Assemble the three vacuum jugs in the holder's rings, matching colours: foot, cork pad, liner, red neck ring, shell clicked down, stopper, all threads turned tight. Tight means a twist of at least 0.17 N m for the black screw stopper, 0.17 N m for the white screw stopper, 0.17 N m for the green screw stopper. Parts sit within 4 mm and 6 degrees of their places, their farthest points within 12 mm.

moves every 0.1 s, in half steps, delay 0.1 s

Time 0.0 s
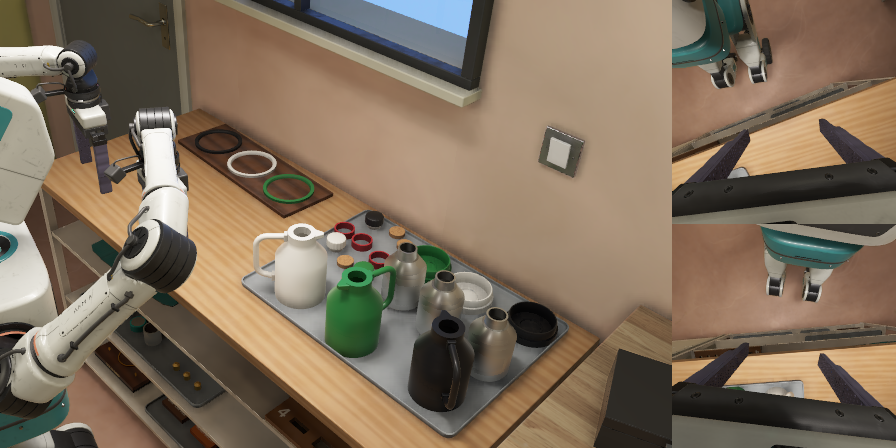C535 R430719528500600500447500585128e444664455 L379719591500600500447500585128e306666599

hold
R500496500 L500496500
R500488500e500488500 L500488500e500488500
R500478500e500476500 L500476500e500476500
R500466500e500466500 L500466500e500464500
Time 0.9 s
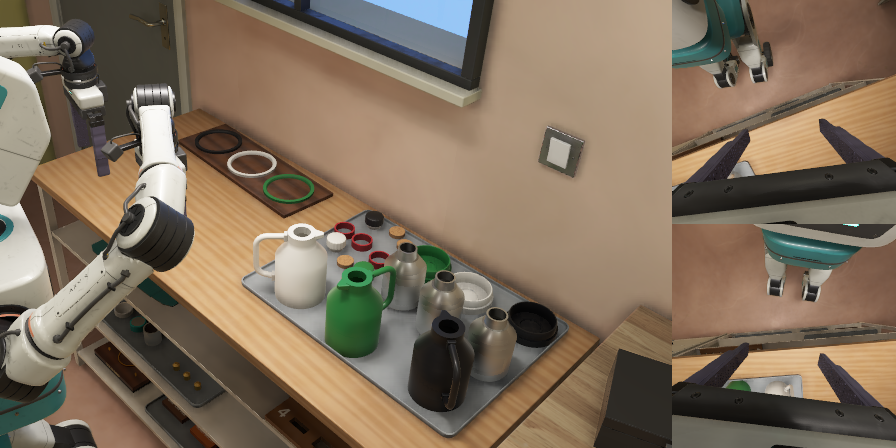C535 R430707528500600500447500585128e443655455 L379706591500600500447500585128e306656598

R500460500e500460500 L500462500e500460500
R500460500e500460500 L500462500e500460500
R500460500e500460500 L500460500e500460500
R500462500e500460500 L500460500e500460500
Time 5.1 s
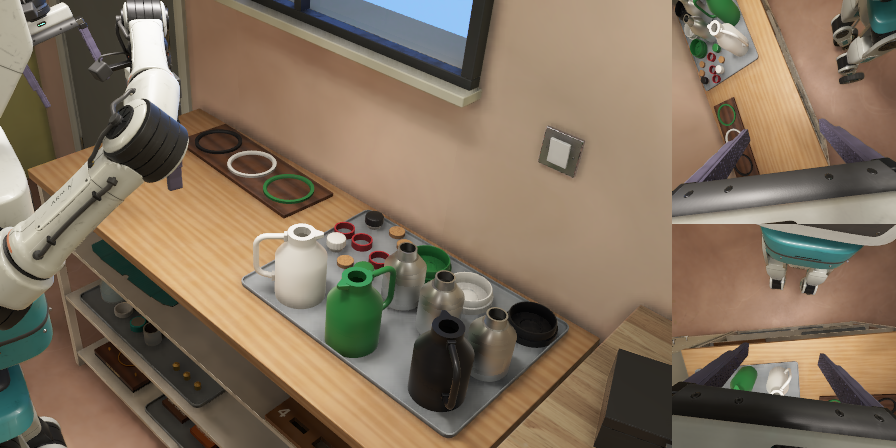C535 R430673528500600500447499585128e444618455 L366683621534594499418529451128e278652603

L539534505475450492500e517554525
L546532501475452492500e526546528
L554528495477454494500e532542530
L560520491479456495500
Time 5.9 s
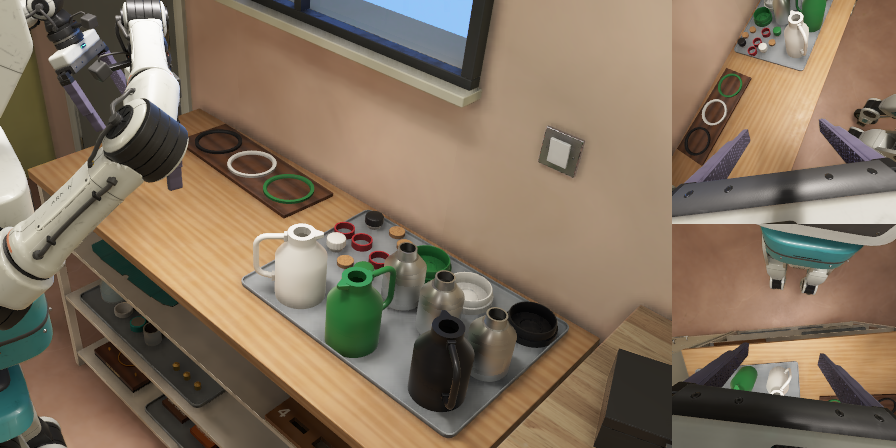C535 R430673528500600500447500585128e444618455 L387695620544589495478506403128e292670614

Re498498499 L563496481490464499500e551488519
Re496502499 L554492482494466498500e545482515
L552488484496466499500e544476513
L547486486499468497500e543474510
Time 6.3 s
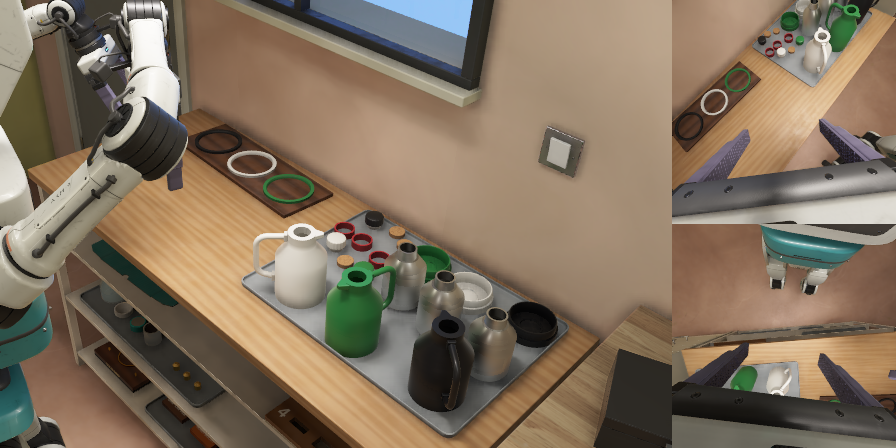C535 R430673528500600500447500585128e443617455 L401695616545589501506498400128e303668618

L542484489501468496500e538468506
L537484491501470496500e535464503
L531482496504472495500e532462500
L528480499504472495500e528464499
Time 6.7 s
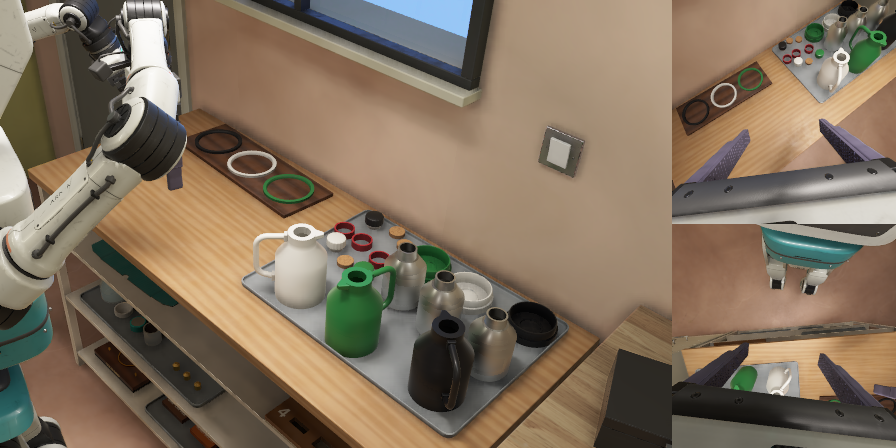C535 R430673528500600500447500585128e443617455 L410691613545588512530498405128e312661620

L523480499504474493500e522466497
L518482502504478493500e516468495
L514482503504480493500e511466493
L513484504506482494500e513466492
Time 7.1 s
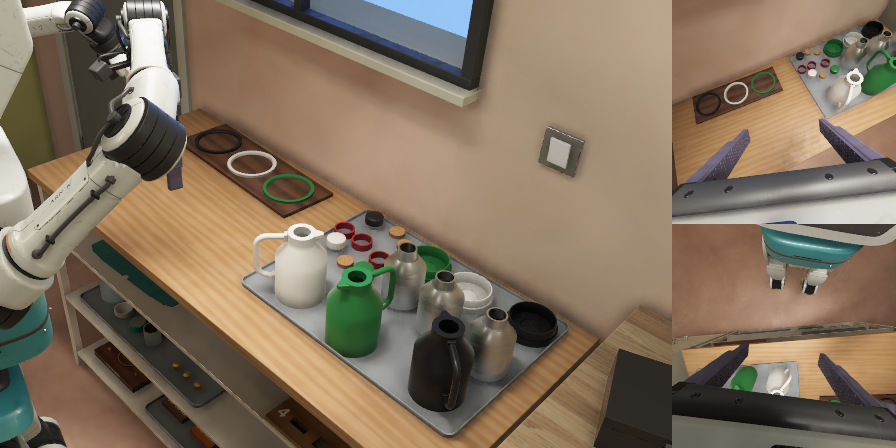C535 R430673528500600500447500585128e443617455 L416687613546586524548499412128e317653619

L511486504506484496500e513474494
L508488503504488495500e510482495
L505490504501490496500e503486497
L503492503501494496500e501488496
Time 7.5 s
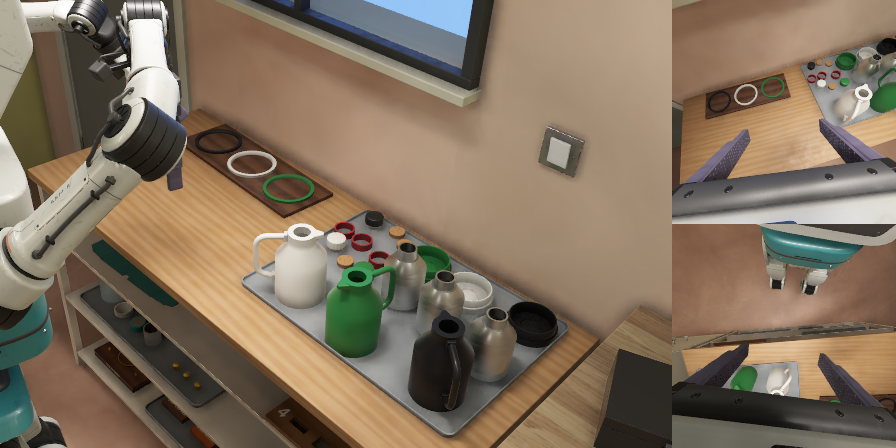C535 R430673528500600500447500585128e443617455 L418684614545583533558500419128e320647618

L502496501503496499500
L500498500
hold
hold
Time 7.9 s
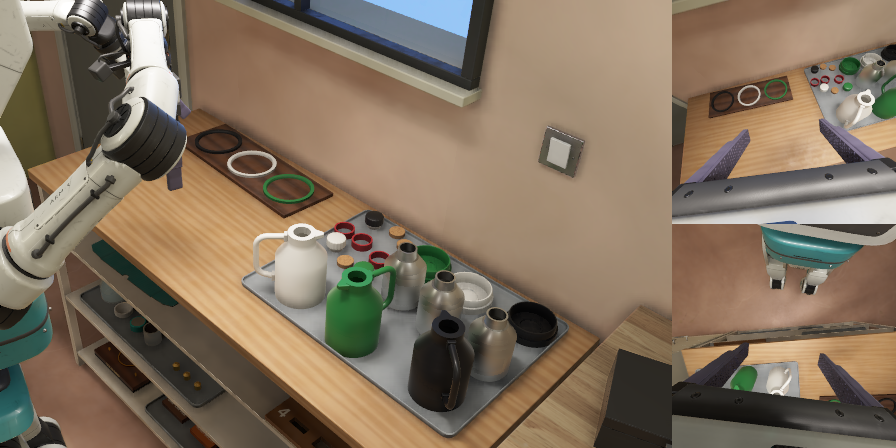C535 R430673528500600500447500585128e443617455 L418683614545582535561501421128e320645617

hold
B500500499
B502500494
B505500486
B507500478
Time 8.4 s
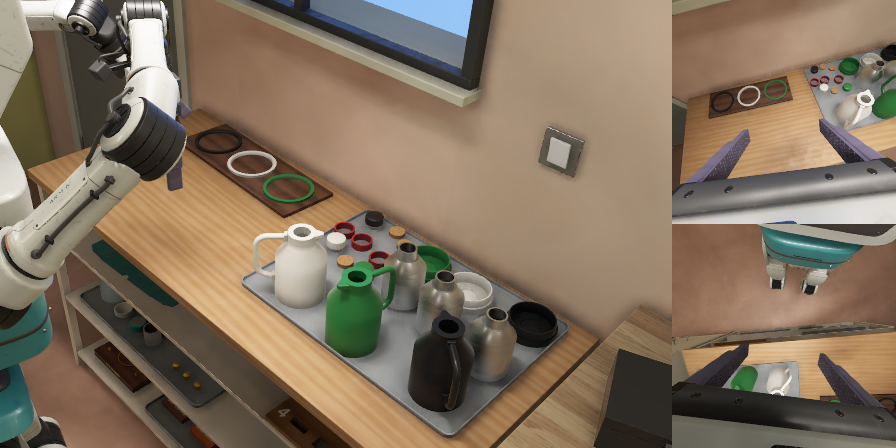C535 R430673528500600500448500585128e443617454 L419683614545582535561500421128e321646618

L504500499 B509500471
R501500498 L503500499 B512500464
B514499456
B516499450
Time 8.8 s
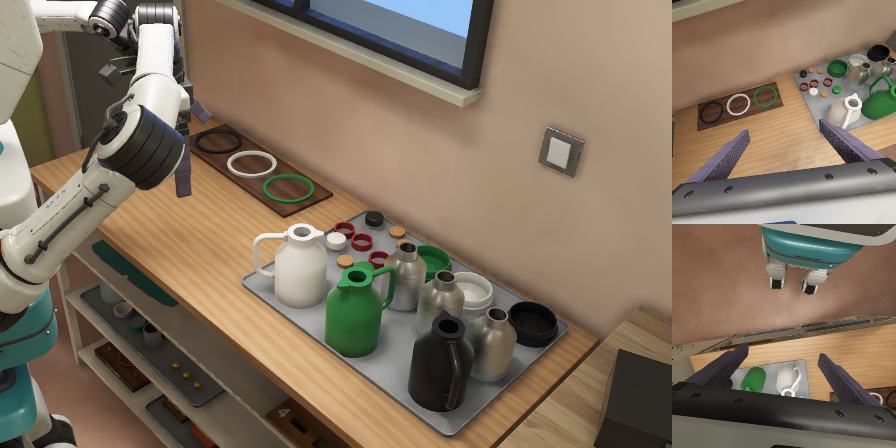C535 R437673522500600500455500590128e444617448 L433683609548582531554500416128e336645621

L503500499 B518499444
B520499439
L501500498 B521499433
B522498429
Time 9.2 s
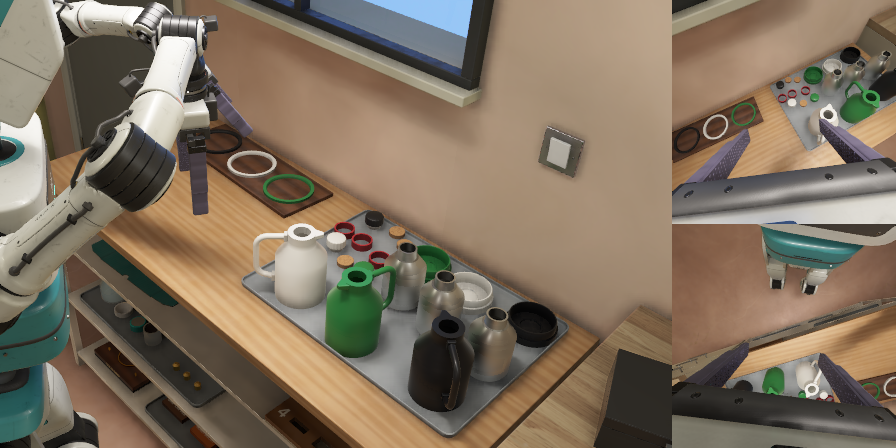C535 R448673510500600500471500596128e443617436 L460683596553582522539500408128e366645624

R501500498 B524498425
B525498422
L503500499 B526498420
B526498418
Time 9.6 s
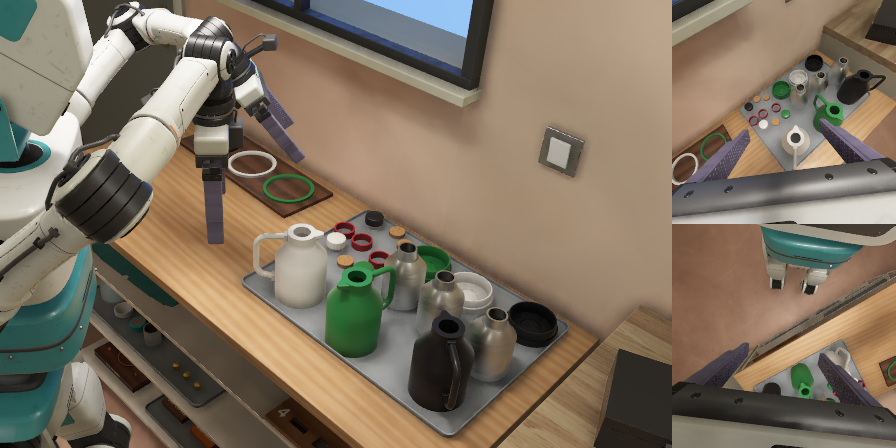C535 R461673491500600501493499600128e438617420 L491683572556582510517500401128e406645621

B526498417
B526498417
B527498417
B526498418
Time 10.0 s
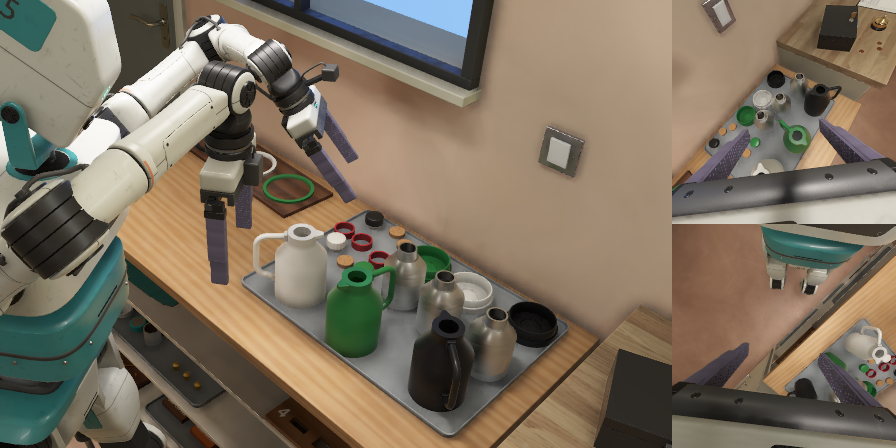C535 R469673467500600501518499598128e429617404 L518683538557582496492500400128e448645606

B525498420
B525499423
B524499427
B522499430
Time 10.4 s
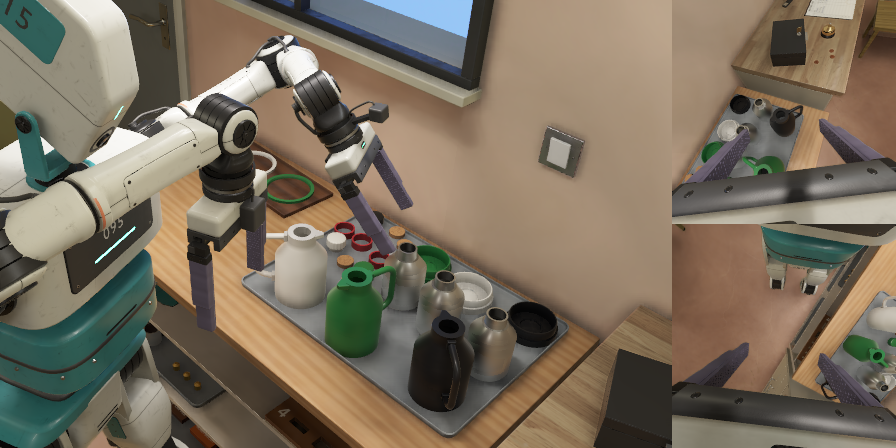C535 R470673443500600501542499591128e417617391 L536683499554582482468501405128e484645583

L499500502 B521498435
B519499440
B517499445
B515499451
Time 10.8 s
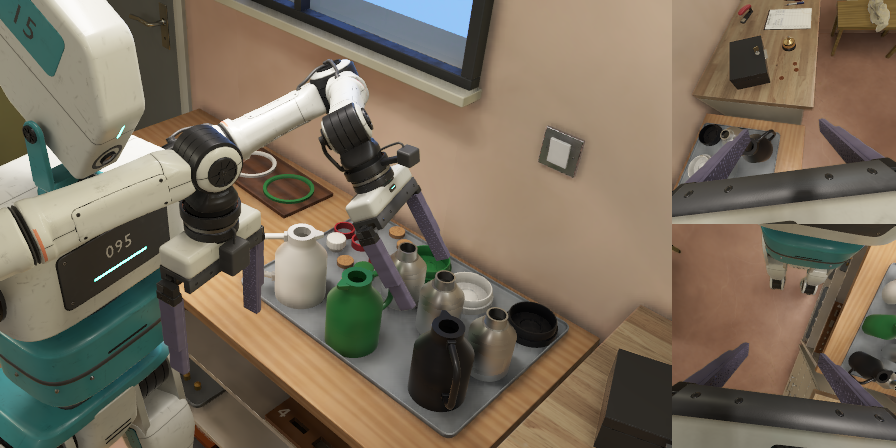C535 R468673423500600501559499581128e405617382 L543683465550582472450501414128e509645558

B514499458
B511500465
L501500503 B509500473
B506500480
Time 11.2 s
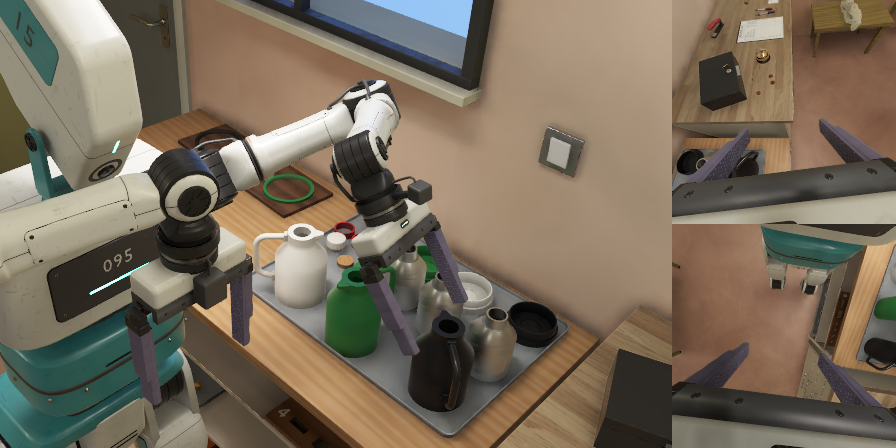C535 R463673410500600501569499572128e396617379 L544683442545582465439501421128e522645538

B504500488
R501500503 L499498502 B502500495
hold
hold
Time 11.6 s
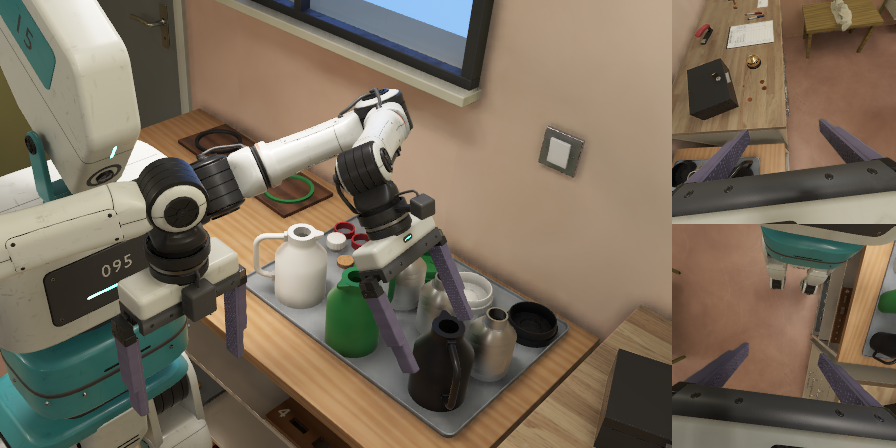C535 R462673406500600500572499569128e393617378 L544683436544582463435501424128e526645532

hold
hold
L507508511500496500492
L517516525499492502500
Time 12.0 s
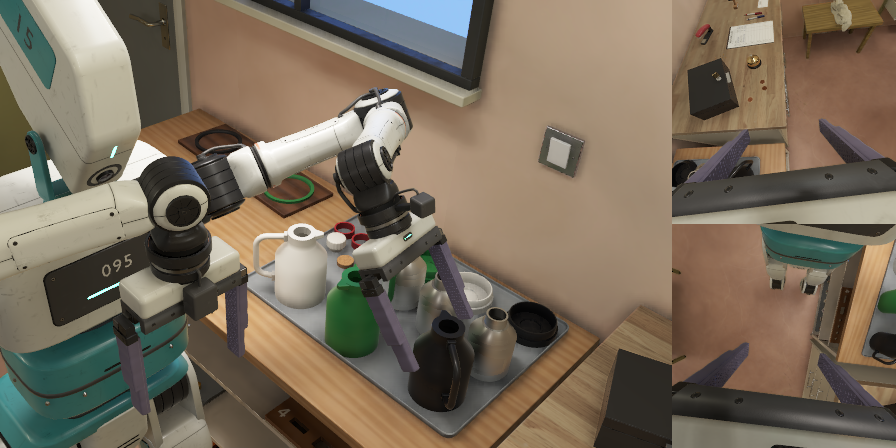C535 R462673407500600500572500569128e394617378 L544683436544582463435500424128e526646532

L533530547499486502500
L545542566501478503500
L553552579501474503500
L558556585502472501500
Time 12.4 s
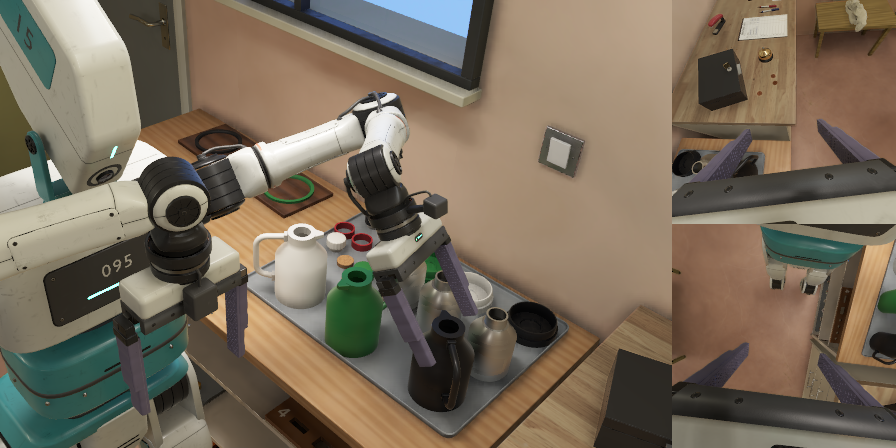C535 R462673407500600500572500569128e394617378 L550689445547582468444499417120e526651539

L557556587502472501500
L557554587501472503500
L558554585501472503500
L558554585501472503500
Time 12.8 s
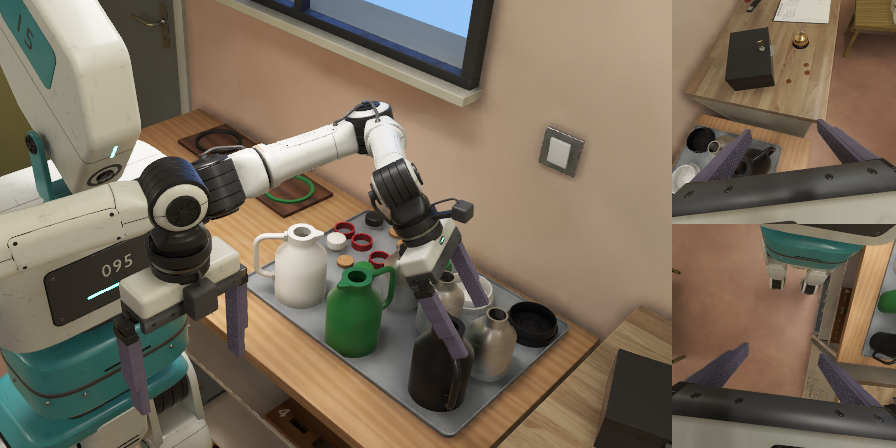C535 R462673407500600500572500569128e394617378 L563701463551583479462499407120e522661551

L555554586501472503500
L555556586501472503500
L556556584502472501500
L558554585502472501500
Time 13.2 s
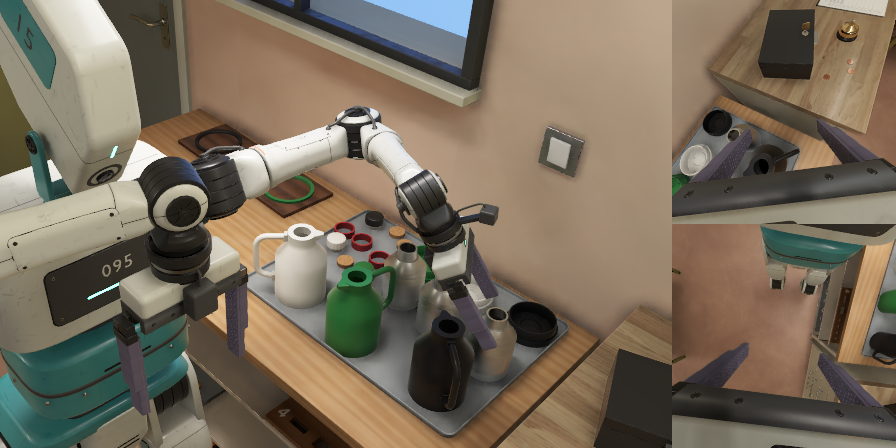C535 R462673407500600500572500569128e394617378 L575711480552585489480499402120e518668559

L558552585501472503500
L555554586499472502500
L553554586499472502500
L553554586501472503500
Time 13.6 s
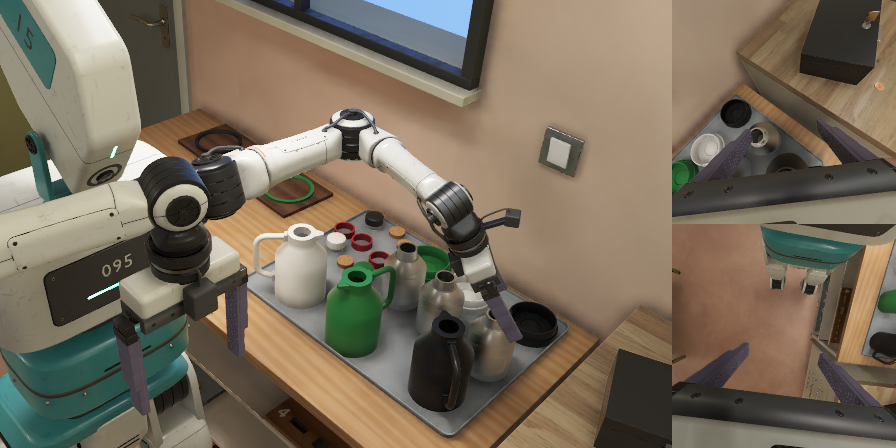C535 R462673407500600500572500569128e394617378 L589725500551586502504500400120e515671563

L556554584502472501500
L556554584500472500500
L554554584499474502500
L552554583499474502500
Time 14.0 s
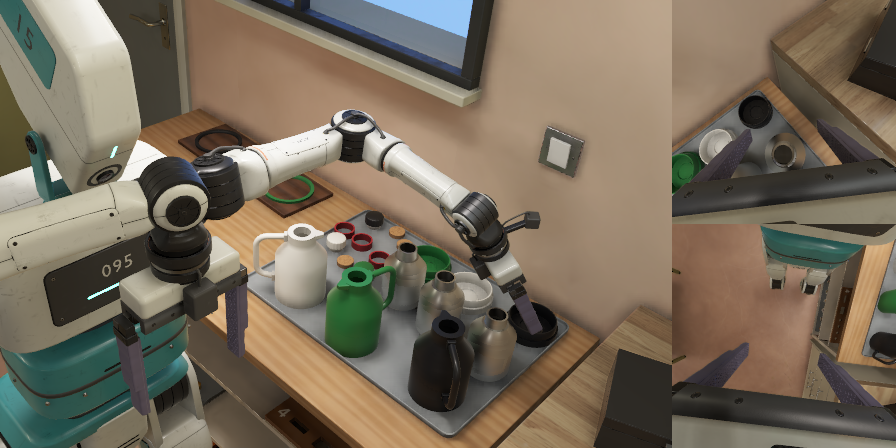C535 R462673407500600500572500569128e394617378 L600736517549586512522500403120e515671562

Re498500499 L555554582499472502500e525490470
L553554581499472502500
L550546572498476499500
L537550559500480500500
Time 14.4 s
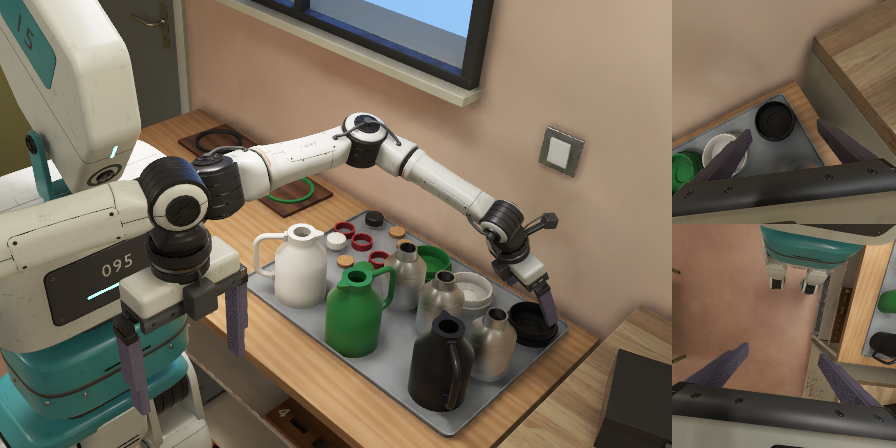C535 R462673407500600500572500569128e394617378 L614749537543588522544500410120e520670555

L523542533
L509534510500496500500
L503518499
hold
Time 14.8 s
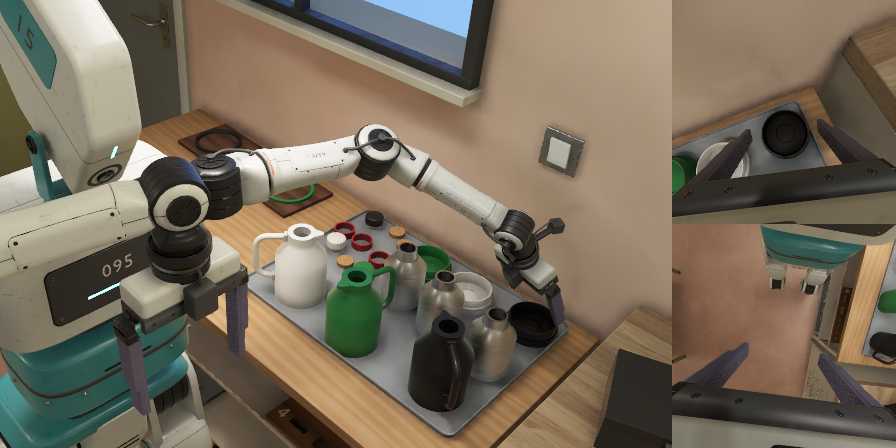C535 R462673407500600500572500569128e394617378 L619758546540588525553500415120e525672547

hold
hold
L501514504
L504528508
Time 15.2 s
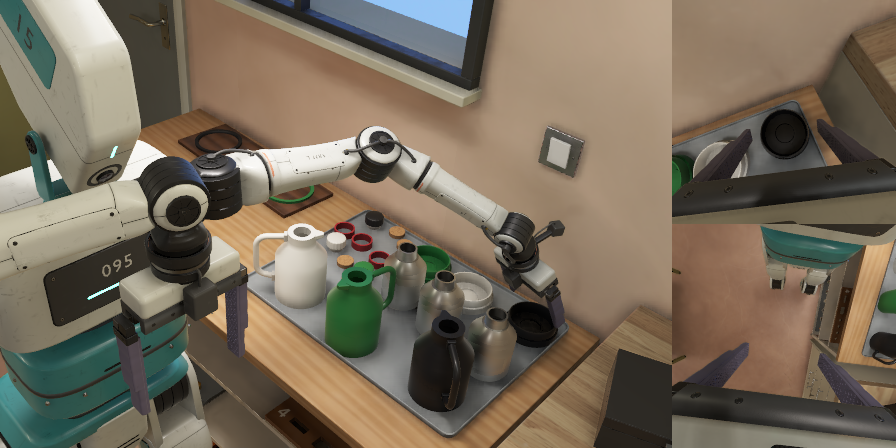C535 R462673407500600500572500569128e394617378 L619759545540588525553500415120e525672547

L504540506
L501546503
L500540500
L500528500
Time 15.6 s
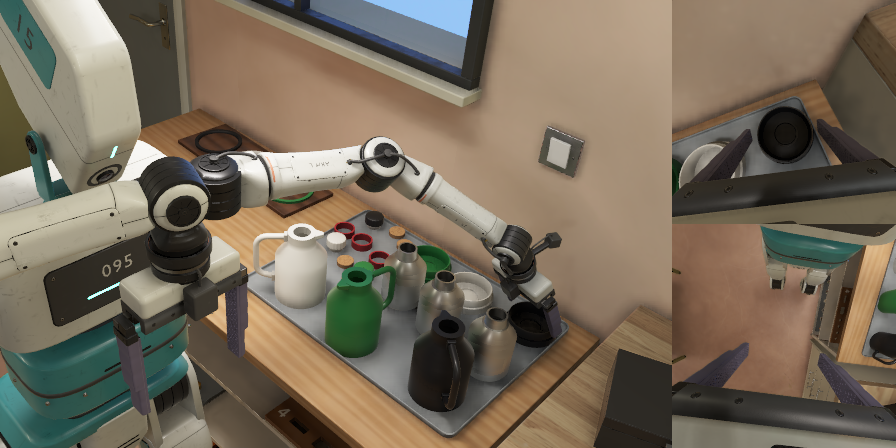C535 R462673407500600500572500569128e394617378 L620768547540588526553500415120e527675543

L501514498
hold
hold
L500500500500500500481
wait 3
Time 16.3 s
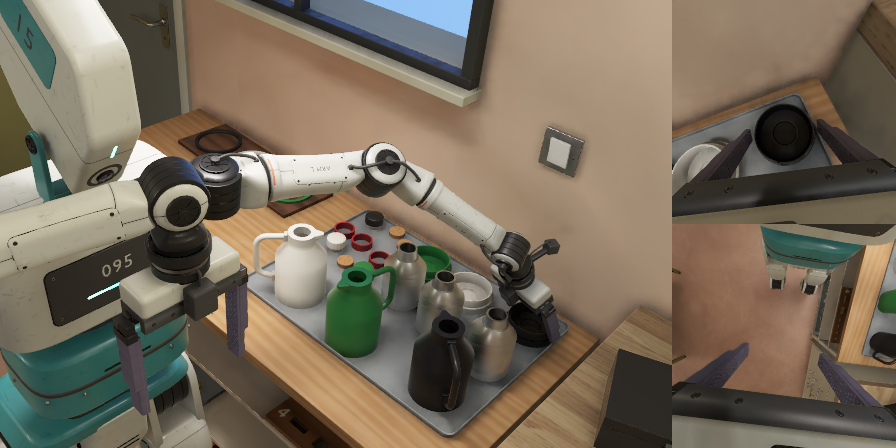C535 R462673407500600500572500569128e394617378 L620771546540588525553500415120e527677541

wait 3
L500500500500500500494
hold
hold
L500486500500500500492
L499470502
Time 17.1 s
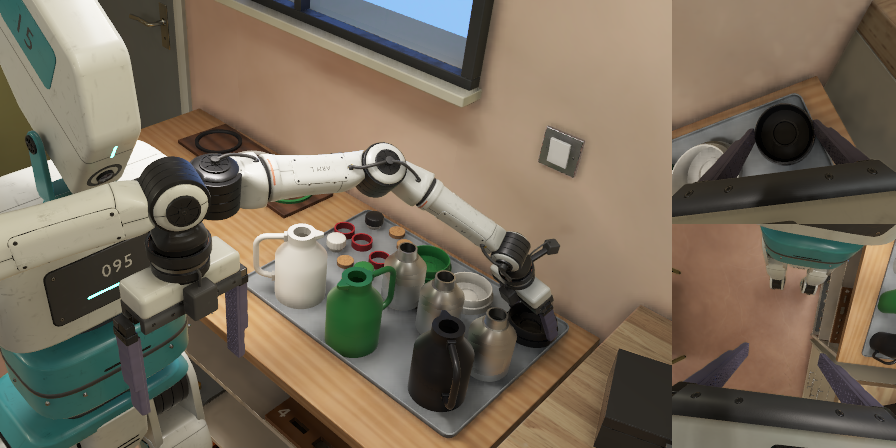C535 R462673407500600500572500569128e394617378 L620771546540588525553500415106e527677541

L494448504
L486434510500496500500
L468438527500490500500
L447450543500486500500
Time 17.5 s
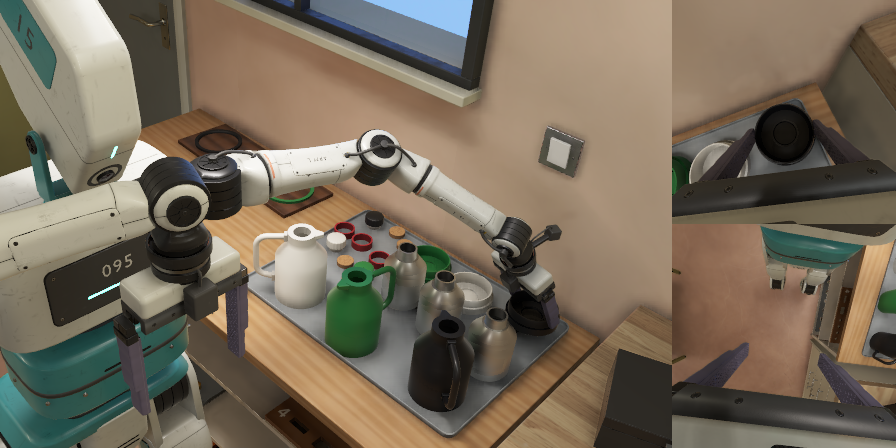C535 R462673407500600500572500569128e394617378 L619763547540588526553500415106e524673548

L431458555500484500500
L423460560500482500500
L422462562500480500500
L421462564500478500500
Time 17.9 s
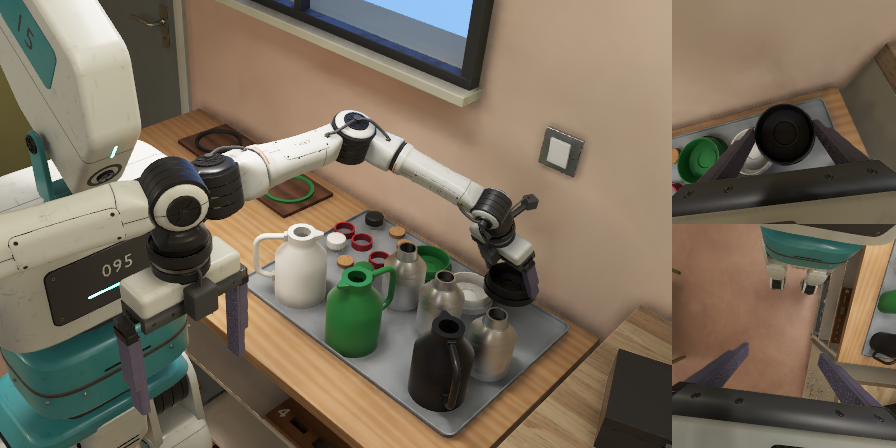C535 R462673407500600500572500569128e394617378 L605751559537588530563500422106e512673565

L419462564499478502500e432522551
L419462564499480502500e432522545
L419462564499480502500e432522538
L420462562502480501500e434516533
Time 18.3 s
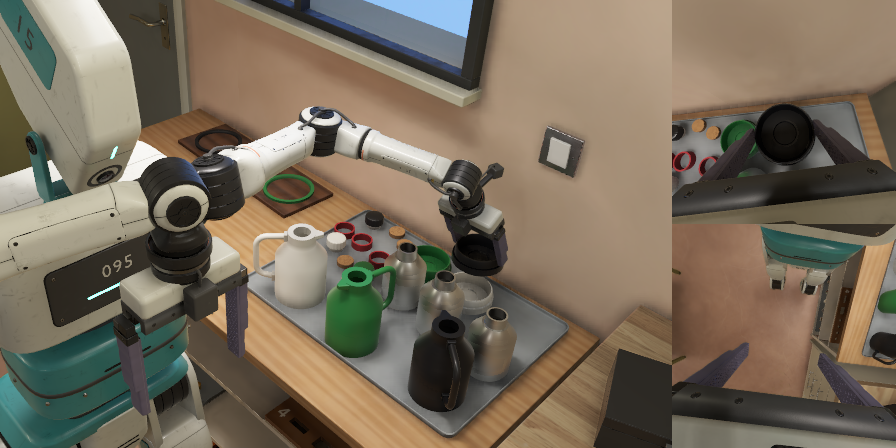C535 R462673407500600500572500569128e394617378 L588742573532588535574499433106e497678577

L426468557502480501500e439514526
L431474555501482503500
L437488548499484502500
L443502544499486502500
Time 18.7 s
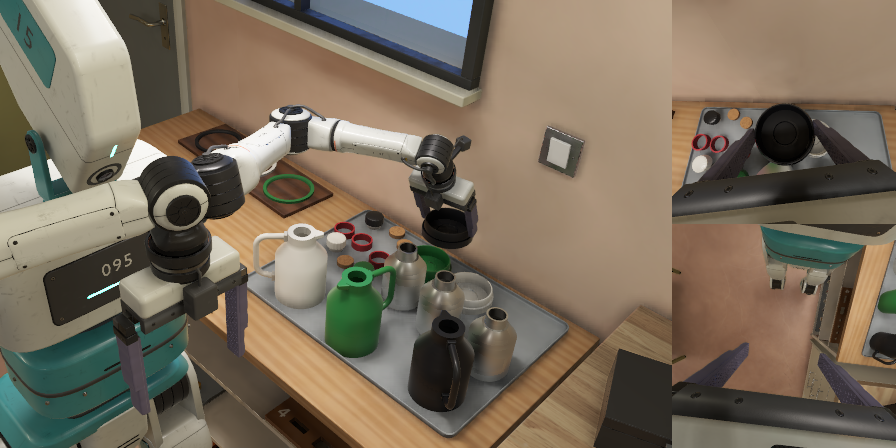C535 R462673407500600500572500569128e394617378 L572735586527588540583500444106e483681584

L458508532500488500500
L471506522500492500500e477508505
L486504510e491508501
hold
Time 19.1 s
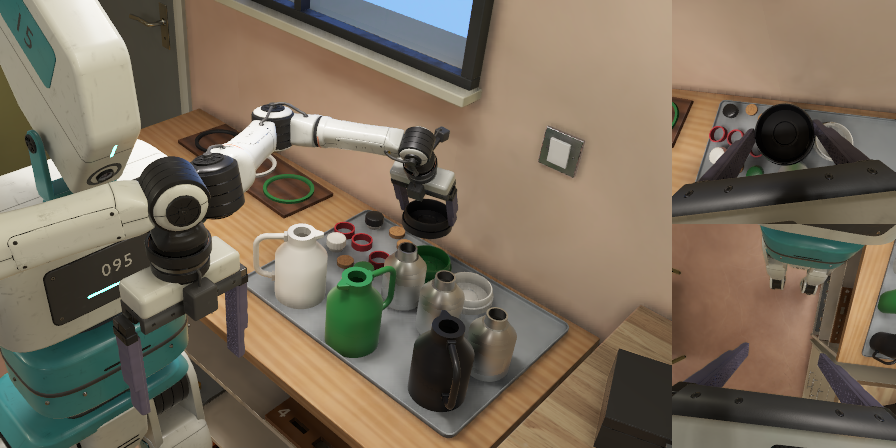C535 R462673407500600500572500569128e394617378 L563736594524588542588499452106e475682586

hold
L500498500
B499500501
B494500504
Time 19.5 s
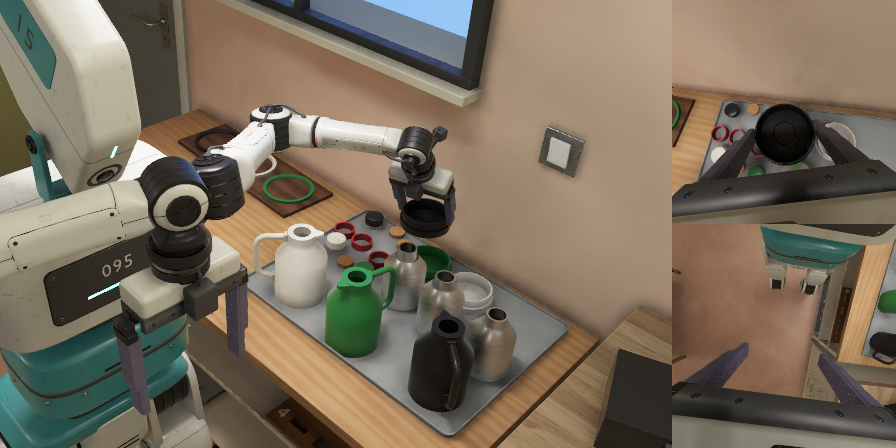C535 R462673407500600500572500569128e394617378 L562736594523588542588500452106e475682586

B484500509
L499500502500500500500 B471500516
B460499522
L496500505 B451499528
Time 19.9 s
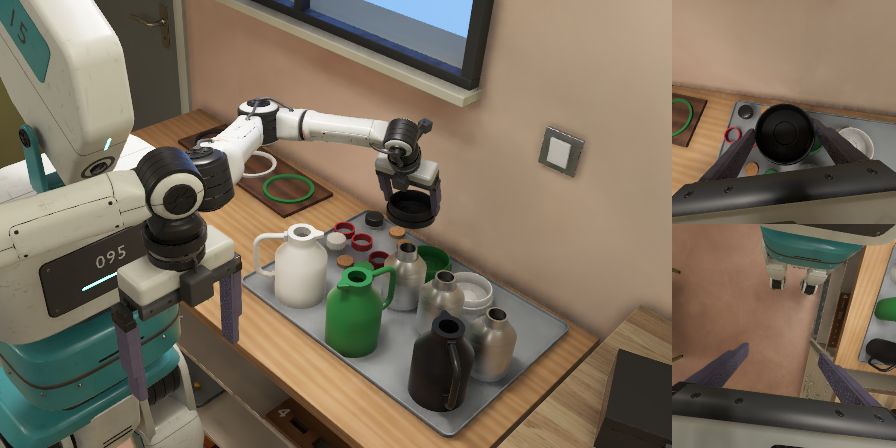C535 R459673415500600501569500572128e392617382 L552736605521588543589500455106e467682593

B444498532
R499500502 B438498535
B435498537
L497498501 B435498537
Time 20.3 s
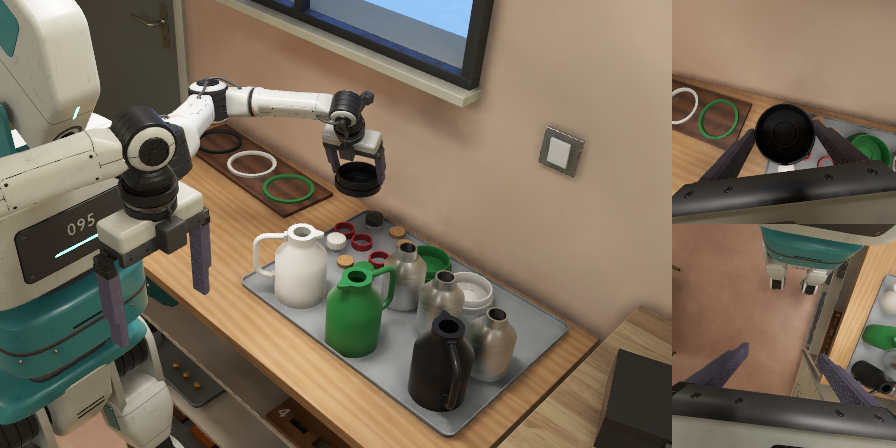C535 R446673438500600500562500578128e384617398 L520736637517588545593500464106e439682615

B437498536
B441498534
R501500498 B447498531
L501500498 B455498526
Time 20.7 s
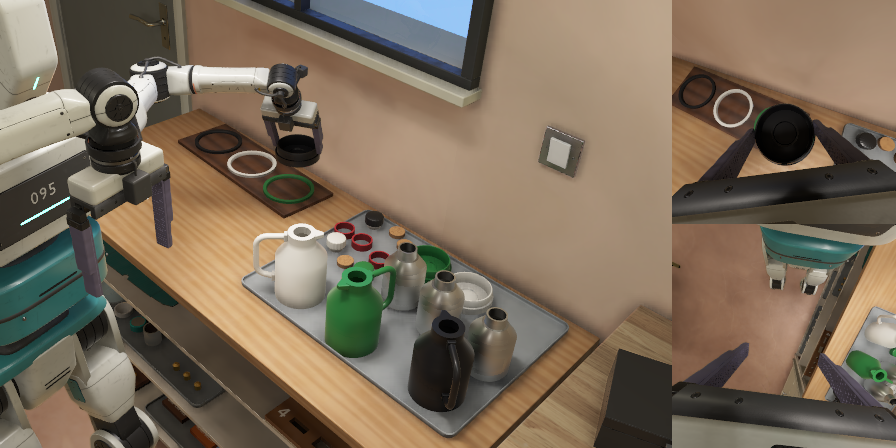C535 R430673461500600500553500585128e372617415 L482736667513588546597500474106e403682637

B464499520
L503500497 B475500514
L505500497 B487500508
R503502497 L505500497
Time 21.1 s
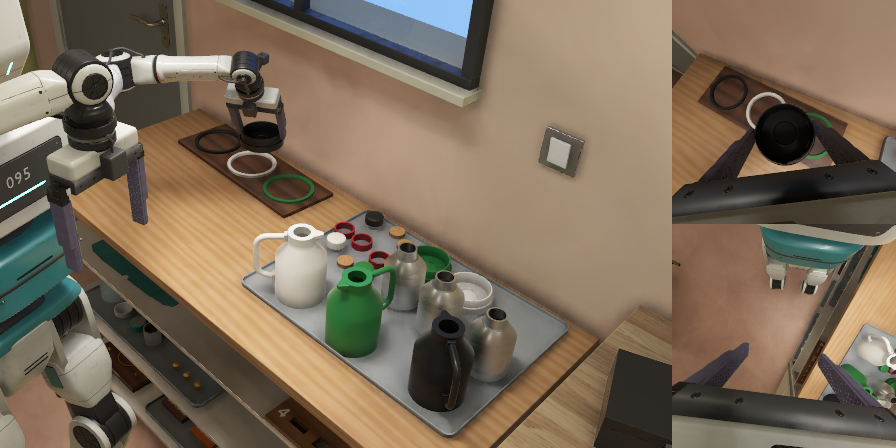C535 R421673473500600500548500588128e365617424 L461736681510588547598499480106e381682648

hold
hold
hold
hold
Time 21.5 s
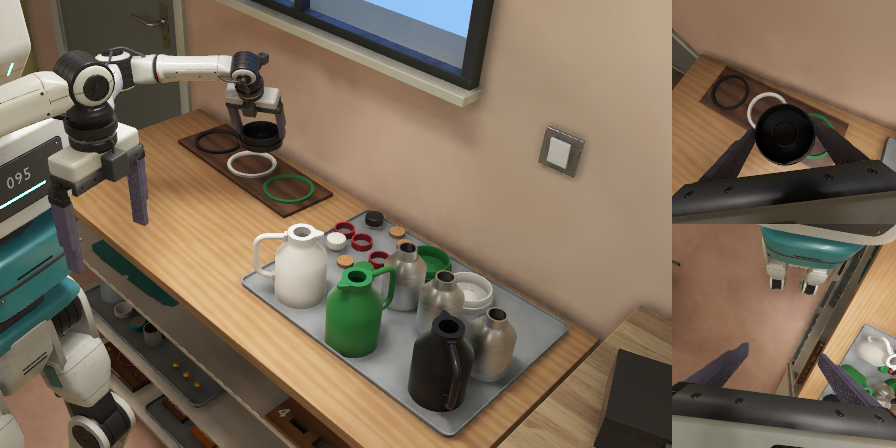C535 R421673472500600500548500588128e364617425 L461736681510588547598500480106e380682648

hold
hold
hold
L493504508
L483508520500498500500
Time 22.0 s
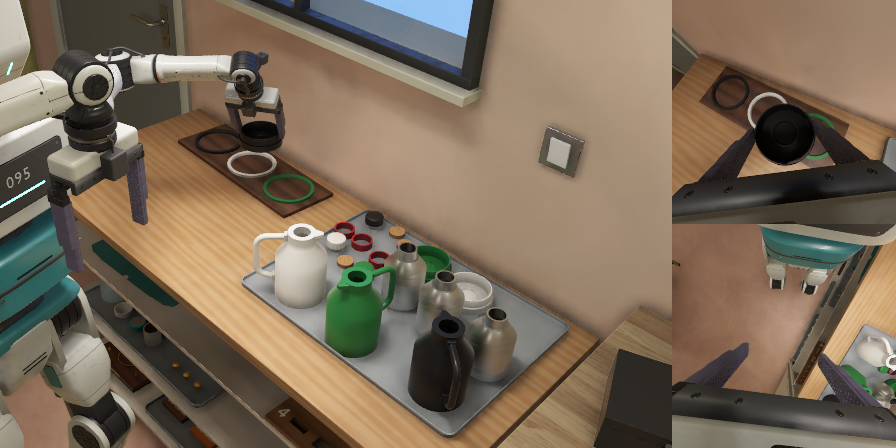C535 R421673472500600500548500588128e364617425 L461736681510588547598500480106e380682648

L468516538500494500500
L456524555500492500500
L446530566500490500500e468512494
L442534573500490500500e473518493
